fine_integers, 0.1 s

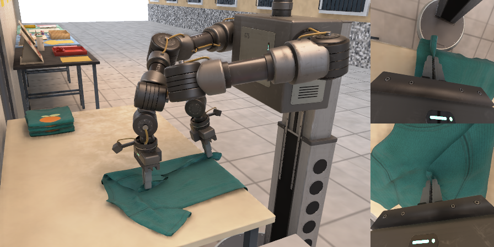R 525 83 28, 0 0 -100, 11 -99 0, 3. L 260 -61 29, -28 -3 -96, -12 99 0, 4. Base. Camera 701 972 583, -30 -88 -36, -95 31 1
52502,8311,2838,-31358,-1799,-3,331,25962,-6131,2877,1642,-28534,273,354,0,0,0

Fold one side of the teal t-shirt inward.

52507,8421,2887,-31356,-1804,-4,465,25966,-6017,2924,1643,-28531,273,535,-14,0,1
